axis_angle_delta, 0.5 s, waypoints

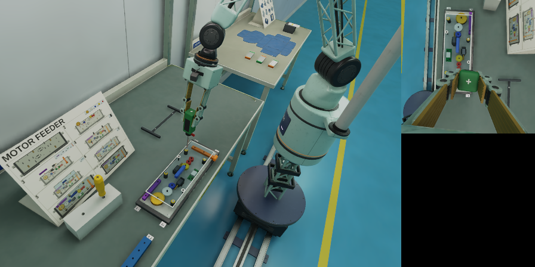R 617 313 1044, 9 19 -98, 90 -44 0, 41. Base. Camera 538 1105 1705, 2 -73 -68, -98 -15 13

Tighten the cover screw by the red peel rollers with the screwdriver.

position: 0.0 0.0 -1.0; rotation: 0.91 -0.40 0.08 0.5; gripper: 3.0
base: 0.0 0.0 0.0
